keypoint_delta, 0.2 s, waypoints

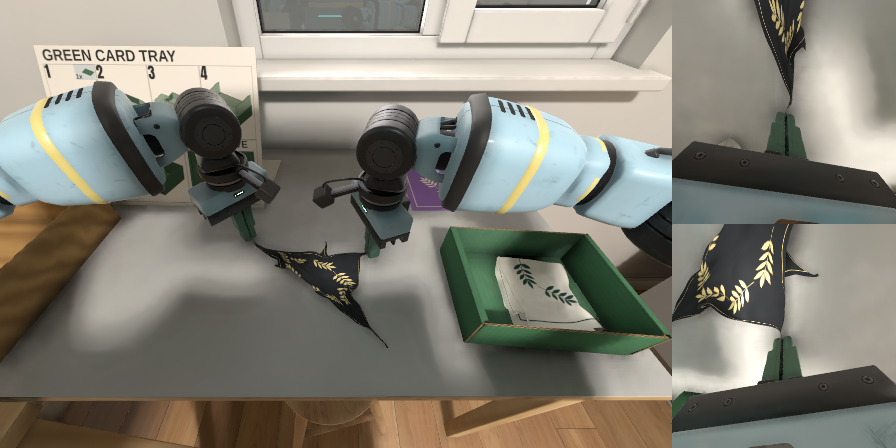R 66 361 289, 0 100 0, -35 0 94, 2. L -165 352 322, 0 100 0, -70 0 -72, 2. Base. Head 0 46. Camera 1153, 0 72 70, 100 0 0

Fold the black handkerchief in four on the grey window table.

R500501500498500504502500496 L500500500497501498503501504 B500500500
